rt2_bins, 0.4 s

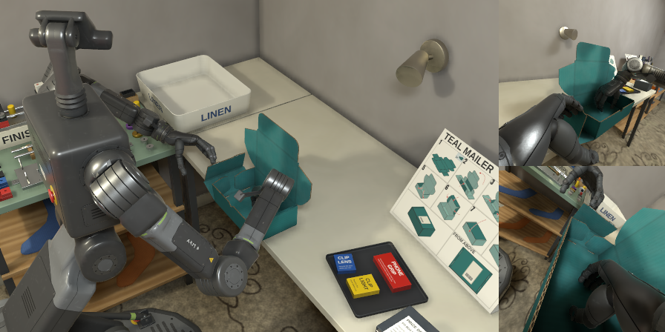R 453 -64 767, 1 0 -100, 24 97 1, 46, tips 15 16 124, 22 78 125, 4 77 125, -12 77 121, -27 79 109. L 358 155 853, -3 -75 -66, -93 26 -26, 79, tips 15 1 124, 21 -94 125, 4 -94 126, -12 -95 121, -27 -93 108. Base. Camera -191 -1135 1894, 39 69 -60, 86 -51 -2

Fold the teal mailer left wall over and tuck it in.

0 127 128 127 128 128 128 189 133 139 125 128 122 127 128 124 127 128 128 128 128 128 128 127 97 126 163 91 148 43 128 128 128 128 128 129 128 128 128 128 128 128 128 128 128 128 128 128
